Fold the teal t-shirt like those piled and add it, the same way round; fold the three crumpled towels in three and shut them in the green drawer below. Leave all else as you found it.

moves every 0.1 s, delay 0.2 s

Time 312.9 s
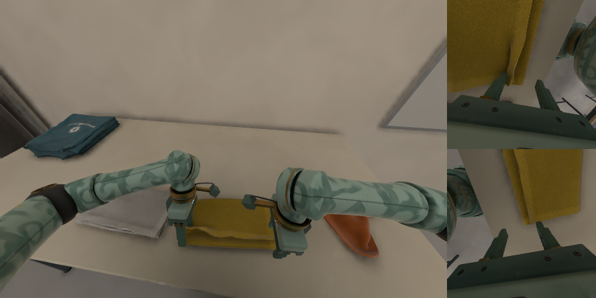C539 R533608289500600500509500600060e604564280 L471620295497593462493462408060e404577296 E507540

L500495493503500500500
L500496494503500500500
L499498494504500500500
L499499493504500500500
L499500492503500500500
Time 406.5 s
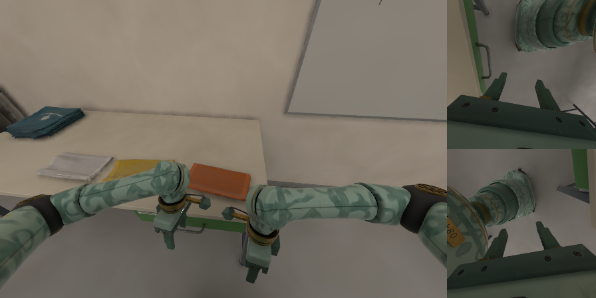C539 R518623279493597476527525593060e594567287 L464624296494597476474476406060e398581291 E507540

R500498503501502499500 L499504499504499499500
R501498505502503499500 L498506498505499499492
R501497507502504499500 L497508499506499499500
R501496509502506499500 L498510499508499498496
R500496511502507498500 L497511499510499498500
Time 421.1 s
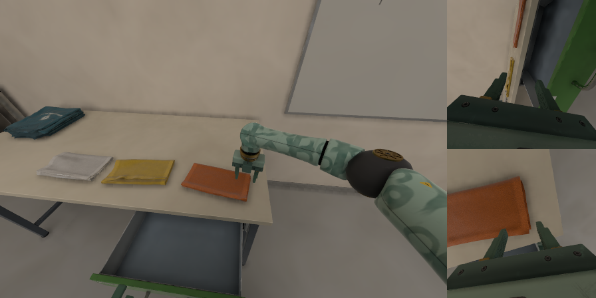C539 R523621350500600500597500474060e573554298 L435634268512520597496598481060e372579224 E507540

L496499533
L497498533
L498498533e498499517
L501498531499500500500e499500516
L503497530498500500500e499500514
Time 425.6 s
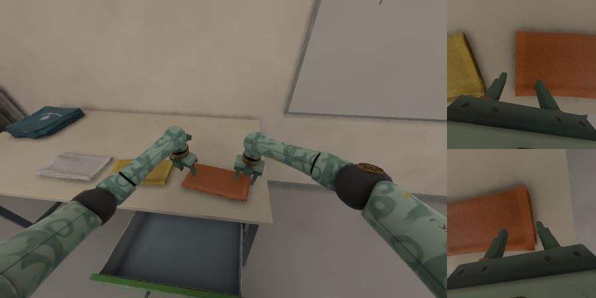C539 R523633355491600502596509474060e569562296 L459632367503599511590502456060e420585299 E507540

L503503504495494498500
R500501500 L503503504496494498500
L502503503496495498500
R500501500 L502502502497496499500
L502501501497497499500
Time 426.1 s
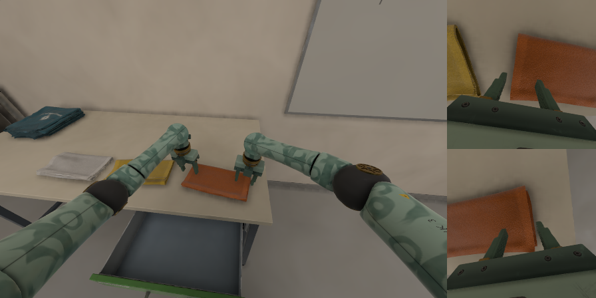C539 R523633356491600502596509474060e569563296 L460635370507600501595494468060e427582303 E507540

R500500500 L501501501498497499500
hold
hold
L500499500500500500500
hold
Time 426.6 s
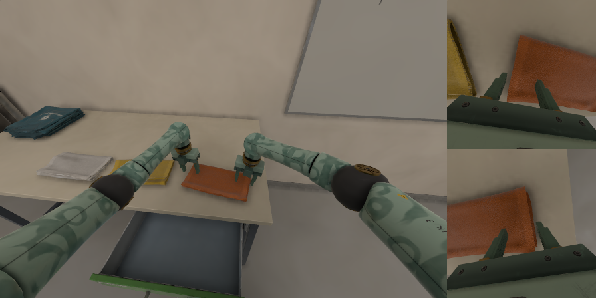C539 R523634356491600502596509474060e568563296 L461636371509600497596491474060e430580305 E507540

hold
R500506499 L501505500
R501512499501500500500 L502510501
R501514499 L503513501
R501512500 L503511501
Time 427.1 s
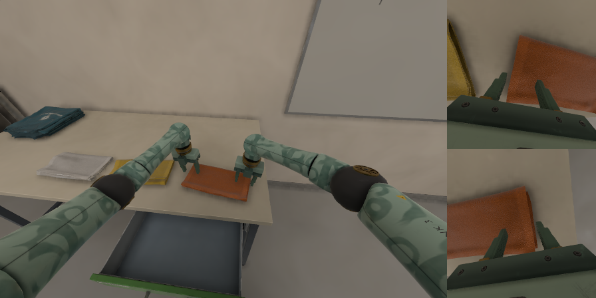C539 R523636356491600502596509474060e568564296 L462637371509600497596490474060e431579305 E507540

R500508499 L502507500
hold
hold
hold
R500499500
hold
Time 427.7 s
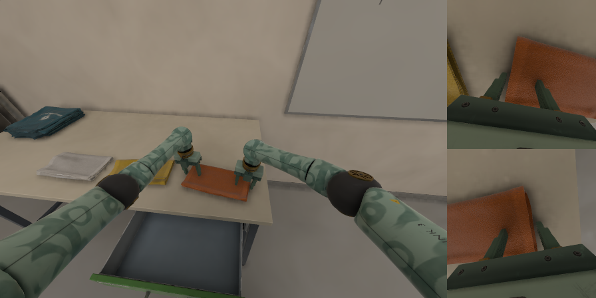C539 R524640356491600503596510474060e567567295 L463641372509600497596491474060e434579305 E507540

R500500500 L500501499
R500502500 L500502499
R499503499 L500503499
R499503499 L500503500
R500503500 L500503500
R500503500 L501503500
R499503499 L501504499
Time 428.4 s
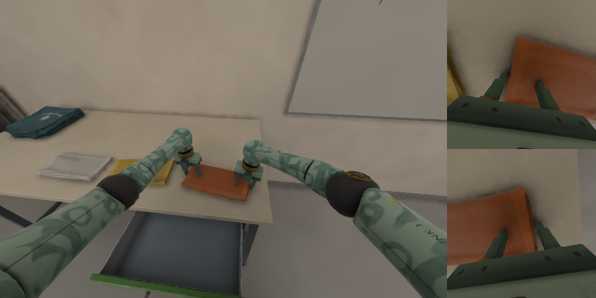C539 R524641356491600503596510474060e566567295 L462643371509600497596491474060e434580305 E507540

hold
L500503499
R500502500500500500500
hold
hold
R499502499500500500492 L501502500500501500492
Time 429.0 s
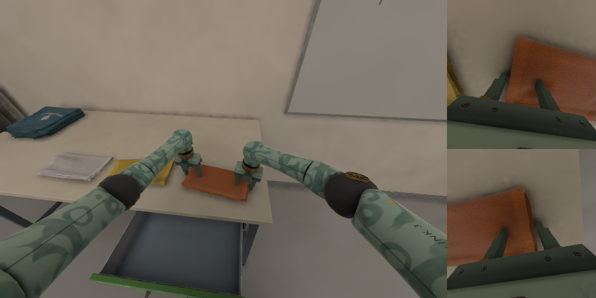C539 R524642356491600503596510474060e566568295 L463644372509600497596490474060e435580305 E507540

R497502500500500502500 L503502499500501498500
R495502500500500504500 L505502498499500496492
R497502500500500503495 L503502499499500498495
hold
hold
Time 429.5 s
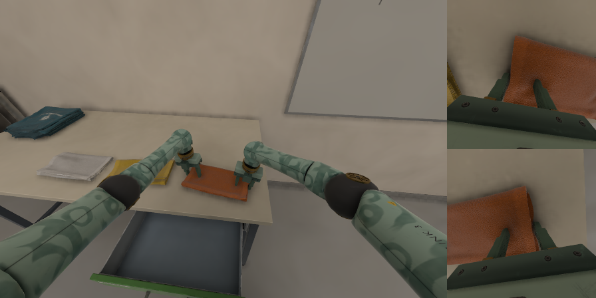C539 R522642356487599503596514474052e566568295 L464644371513599497596487474052e434580305 E507540

hold
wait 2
R498502500501500501492 L502502499500500499492
R495502501501500503500 L505502498500499497500
R496502501501500503496 L505503498500499497496
hold
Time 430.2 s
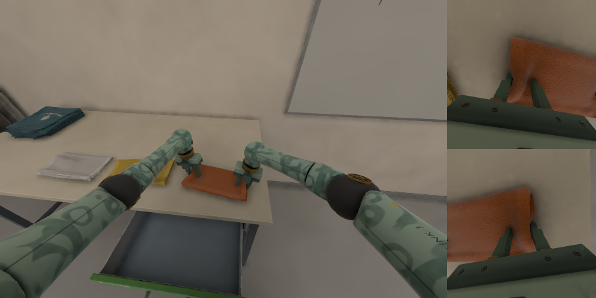C539 R521642356485599504595516474039e567569295 L465644371514599496595486473039e435580305 E507540

hold
hold
R500502500
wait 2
R499502501500500502492 L502502499499500498492
R497502501501500505500 L504502498497501495500
R497503501501500505493 L504503499497501494496
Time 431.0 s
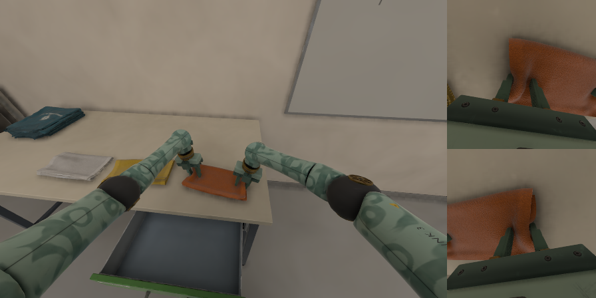C539 R520642357482598505595519474035e567569295 L466644371517598496595482474035e434581305 E507540

R498502501501500503500
hold
hold
hold
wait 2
R499502500500500501492 L502503499500499499492
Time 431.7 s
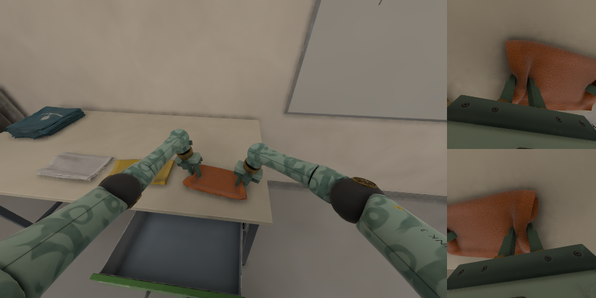C539 R519642357476597507593525475024e569570294 L467644371523597493593476474025e435579306 E507540

R497502501500500504500 L503502498499499496500
R497503501500500504500 L503502498499500495492
R499503500500500502492 L502503498499500497500
R499502500 L501504498499500499493
R499503500500500500494
hold
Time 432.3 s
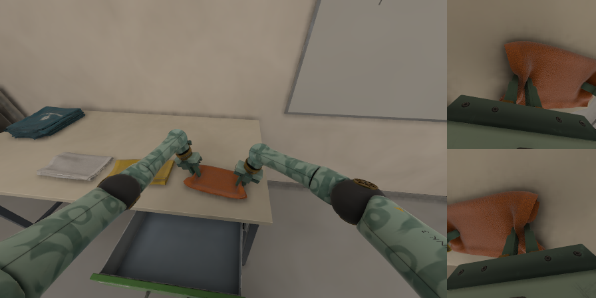C539 R519642358471596507592529475013e570571294 L468643371529596493592471475015e435580306 E507540

hold
R500501500 L500502498499500501495
R500497500500500500495 L500499498
R500494499 L500496498
R499490499 L499492498500499501492
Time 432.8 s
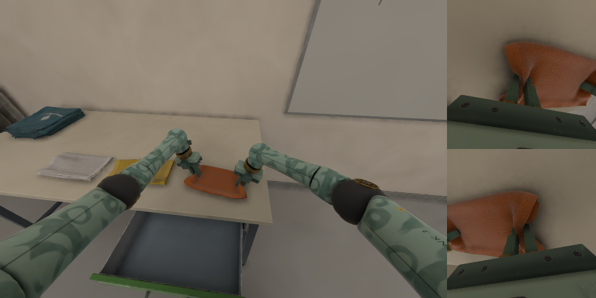C539 R518642358471595507592530475012e570571294 L468643371529595493592470475012e434580306 E507540

R500487498500499499500 L499488497
R499484497 L499485497500500500496
R499484496 L499484496
R499485496 L499485495499499500500
R498487494500499500500 L497487493
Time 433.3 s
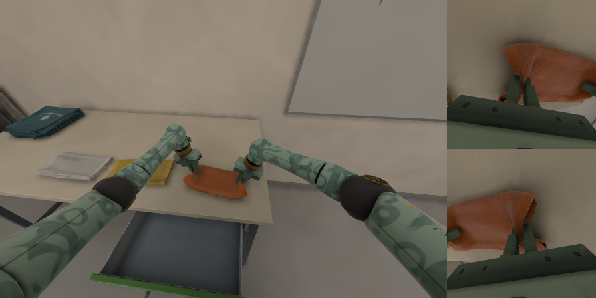C539 R518635356472596507593529476011e573568294 L468637369528596493593471476011e432581304 E507540

R496489491 L496489491500499500500
R494491488500498500500 L495491487500499500500
R494492485 L493492483
R492492482 L491492480499499500500
R490493479499499500500 L489493477499498500500
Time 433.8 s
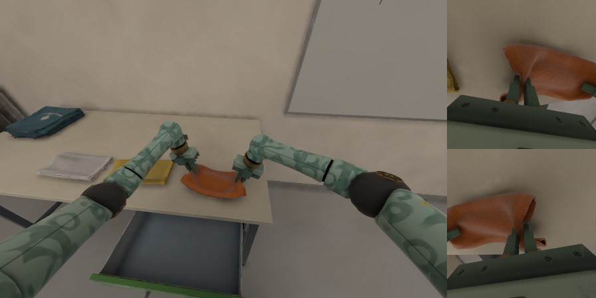C539 R516629352472596507593529478011e578566294 L466631364528596493593472477011e425583301 E507540

R489494477499498500500 L488494475
R489495476 L488495474500499499500
R489496476500498500500 L488496474
R489496477 L488497474499498500500
R489497478 L489498475
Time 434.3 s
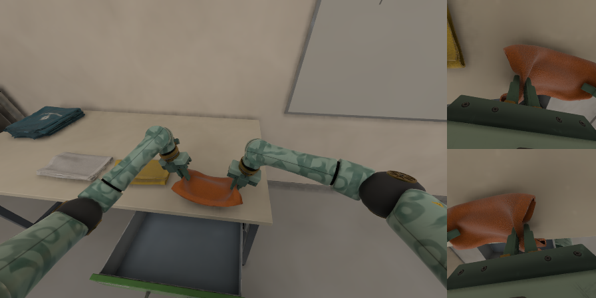C539 R510626341472596506593529479011e582564293 L460627352528596494594471479011e412588293 E507540

R490499479500498500500 L489499476
R490500480 L489500478499499500500e482503483
R489500480 L489500478499498500500e483503483
R489500479499499500500 L489500478e482501482
R489500479499498500500 L488501477500498500500
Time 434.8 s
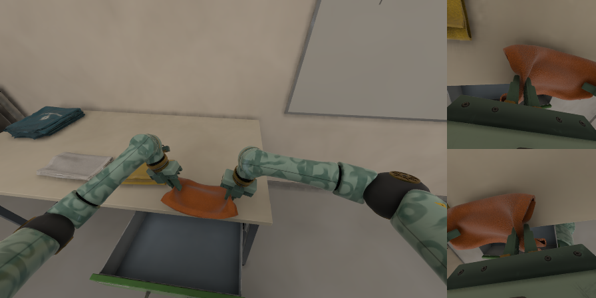C539 R504626329472596506594529481011e584564293 L454627339528596494594471481011e400590284 E507540

R489501479 L488502477
R488502479500498500500 L488502477
R488502480 L489502478499499500500
R489502480500498500500 L489502478499498500500
R490502480 L489502478e486498479
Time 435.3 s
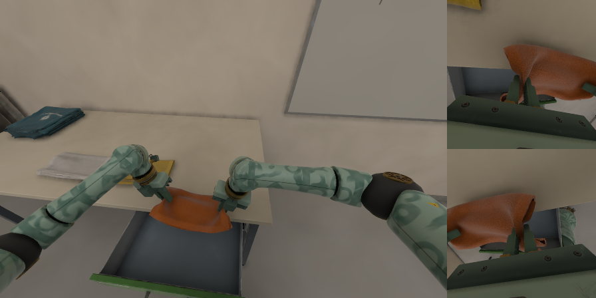C539 R498627318471596505594529484011e582565293 L447628327528596495594471483011e390589274 E507540

R490502480500498500500 L489502479500498500500
R490503481 L489503480
R490504482 L490504481
R491504483500499500500 L491504482499499500500
R492504484500498500500 L492505483500498500500
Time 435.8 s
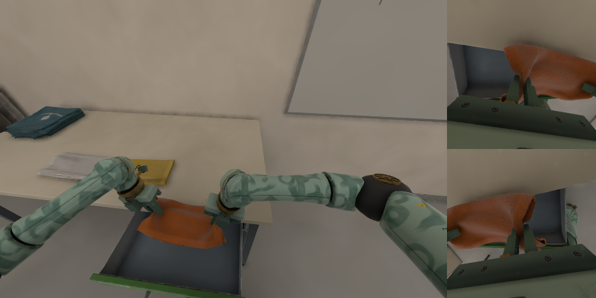C539 R493628309471596504595529486011e579567293 L442629317528596495595471485011e382587263 E507540

R493507484 L492508483e493499481
R493511485 L492511484e495502481
R494513487e495508498 L494513487499499500500e497502484
R495513489e495507498 L495514489e499502485
R496513490500499501500 L495514490
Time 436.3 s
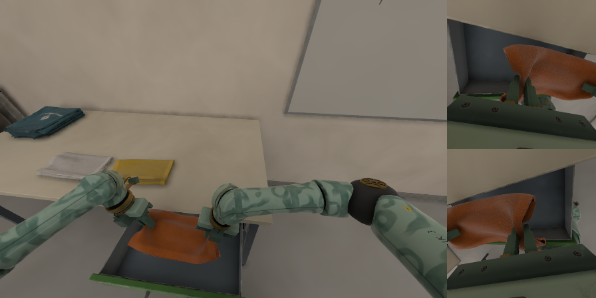C539 R488633300471596504595529487011e575570293 L437633306529596496595471487011e377586253 E507540

R497513491 L496513491
R497511494 L497510493
R497509495 L497509495
R498507495 L498507495500498500500
R499505496 L499505496
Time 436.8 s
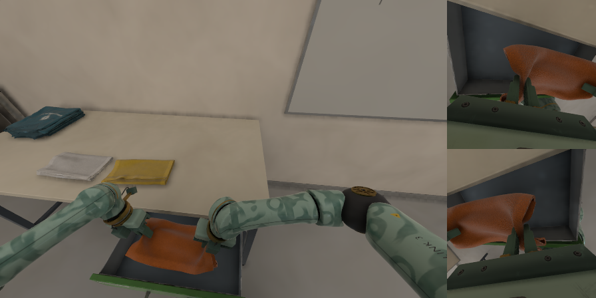C539 R486640296471596504595530487011e573575291 L434641302529596495595471487010e376587246 E507540

R500503498 L500503498
hold
hold
hold
R500504500 L500504500
R500510500500499499500 L500510500
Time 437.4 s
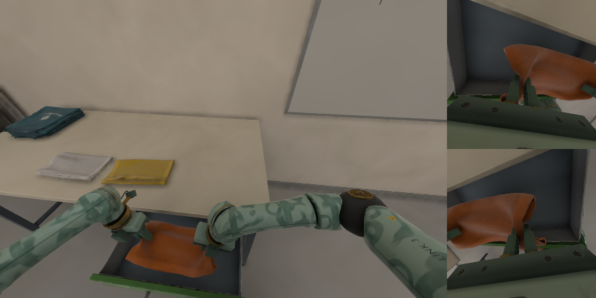C539 R485642294471596504595530487011e573577290 L434643301529596495595471488010e377588244 E507540

R500516499 L499517500501500501500
R500520499501500499500 L498521500e511514493
R500523499501500499500 L499523500
R500524499 L500524500
R500523499500499499500 L500524500501500502500
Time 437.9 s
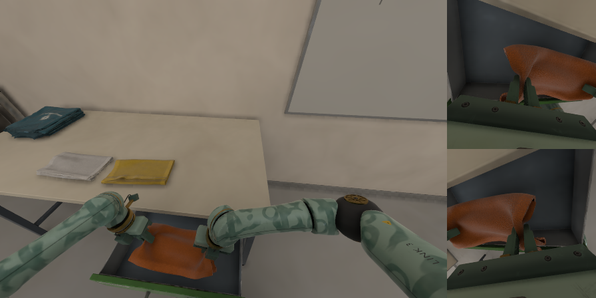C539 R485649294472596504595528488011e571580289 L434650301528596496595472487011e380592242 E507540

R500523499500500498500 L499523500
R500523500500500498500 L499523500500499502500
R500522500 L499523499500499502500
R500518500500499499500 L500518500501499502500
R500513500 L500512500e509507497
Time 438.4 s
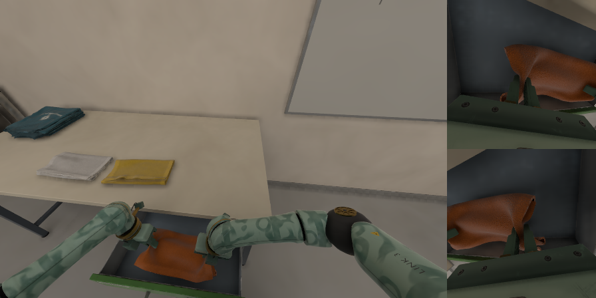C539 R485660294474597504596526488011e568587285 L433661301526596496595473487011e385598240 E507540

R500506499500500499500 L500506499
L500502499
R501500500 L500500500500500501500
L500499500
hold
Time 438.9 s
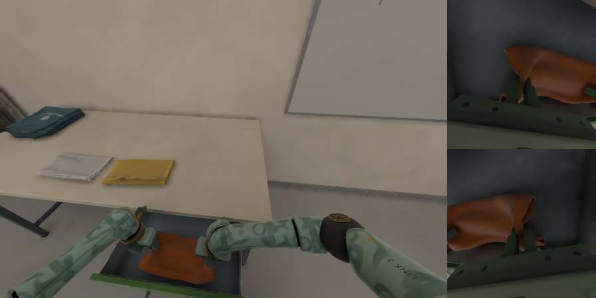C539 R485668294476597503596525488011e565590283 L433669301525597497596475487011e389601239 E507540

hold
hold
hold
L499499500
hold
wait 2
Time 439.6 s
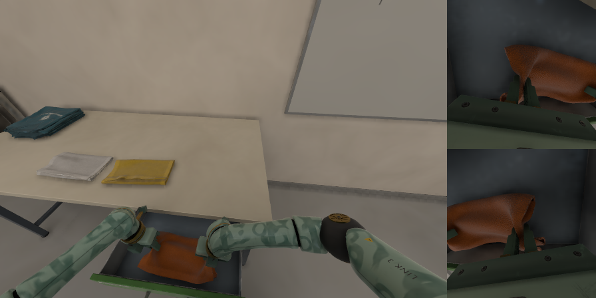C539 R485668294476597503596525488011e566590283 L433669301524597497596476487011e389601239 E507540

hold
R500500500 L500500500
R500502500 L500502500
R500504499 L500504500
R500504499 L500505500
R500504499 L500504500
R500504500 L500504500
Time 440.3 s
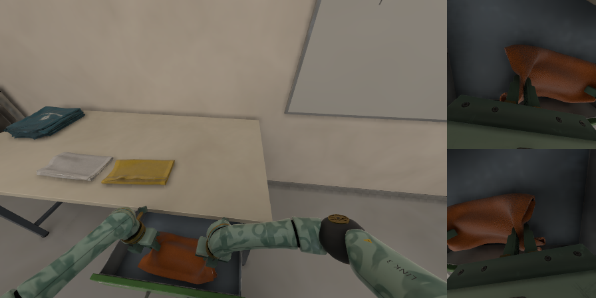C539 R485669294476597503596525488011e565590282 L433670301524597497596476487011e389601239 E507540

R500504500 L500504500
R500504499 L500504500
R500504499 L500504500
R500504500 L500504500
R501504500 L500504500
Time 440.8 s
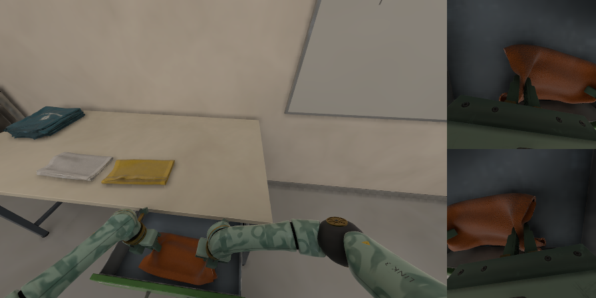C539 R485672294476597503596525488011e565591282 L433673301524597497596476487011e390602239 E507540

R501504500 L500504500
R500505500 L500504500
R500504499 L499504500
R500504499 L499504500
R500504500 L500504500
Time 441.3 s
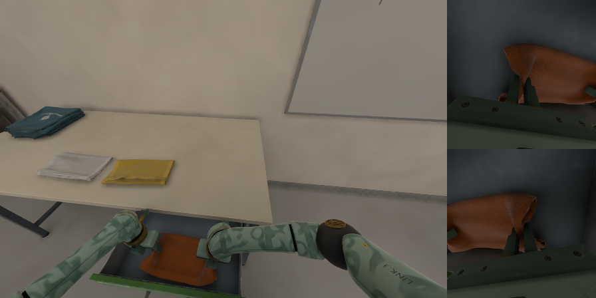C539 R485674295476597503596525488011e564592281 L433675301524597497596476487011e391603239 E507540

R500504500 L500504500
R501504500 L500504499
R501504500 L500504499
R500504500 L500504500
R500503499 L500503500
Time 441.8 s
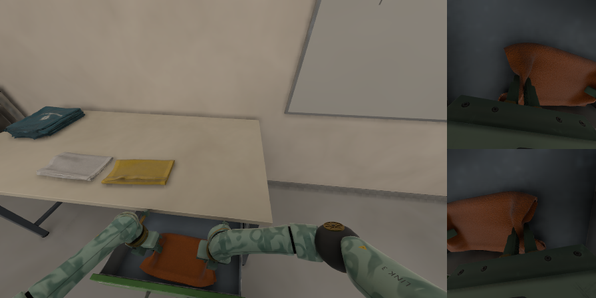C539 R485677294476597503596525488011e563594280 L433678301524597497596476487011e392604239 E507540

R500502499 L500502500
hold
hold
hold
R502498500500500499511 L499499500500500501512
R503497500500501498500e501496505 L498498500
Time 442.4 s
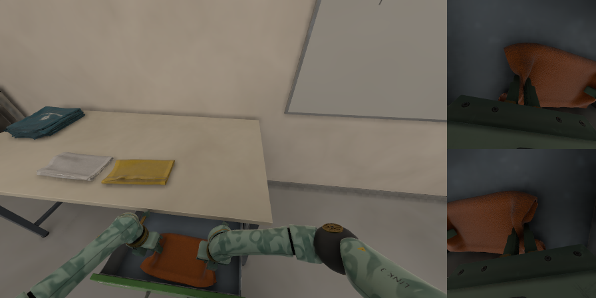C539 R485678294476597503596525488011e563594279 L433679301524597497596476487011e393604239 E507540

R503496499e501495505 L497498500500500502500
R503496500500500498500 L497498500500499502500
L498498500
hold
R500500499
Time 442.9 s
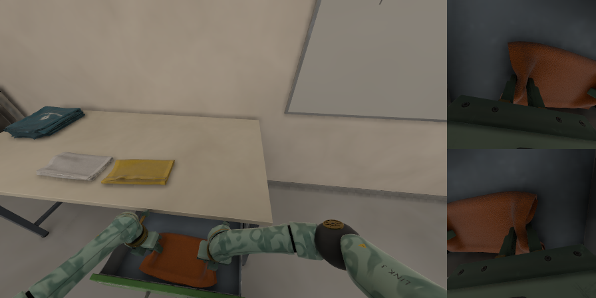C539 R486677294478598503597522487022e563593281 L432678301522598497597478487023e392604239 E507540

hold
hold
hold
R505498499499500497540 L496498501501501504540
R510497499499500494540 L491497501501501507540
R511497499499500492540 L489497501501500508530
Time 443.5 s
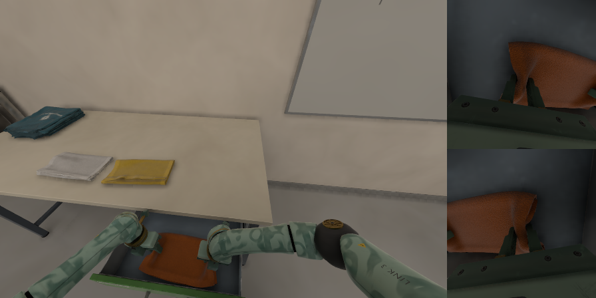C539 R487677294479598503597522487022e563592281 L432678301522598497597478488023e392603239 E507540

R510498499499500493500 L490497502501500507500
R506499499499500496500 L494498501501500505500
R502499499 L498499500
hold
hold
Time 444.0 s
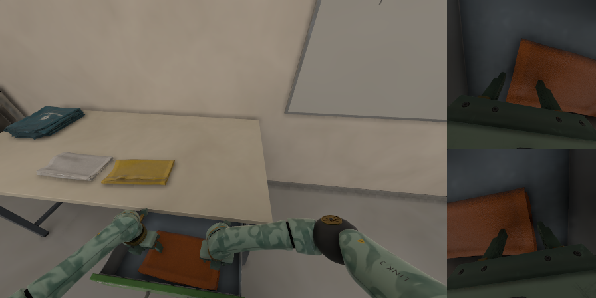C539 R491676294489599501599511487063e562591282 L427676302510600499599490487064e391603240 E507540

hold
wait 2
R500496500500500500496 L500496500500500500496
R500491500 L500491499
R500487500 L500487499
R500484499 L501484500e496497499
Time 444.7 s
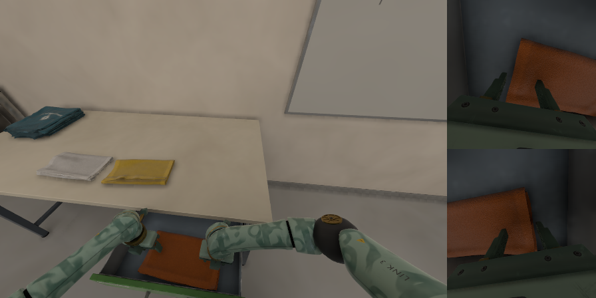C539 R491674294489599501599511487059e562590283 L427675302509600499599491487060e391603240 E507540

R501480499 L501479500e495496500
R501476500 L502476500
R500473500 L502473500
R500471500 L503471499
R500469500 L504469499
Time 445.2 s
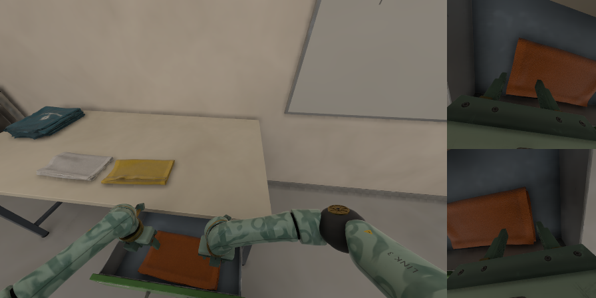C539 R491665293489599501598511487059e565586286 L428666302509600499599491487060e388600240 E507540

R501468501 L505467500
R503466503 L506466503
R505464506 L507465506e493489518
R508464511 L510463510e496490524
R511464515 L512463514e497490529
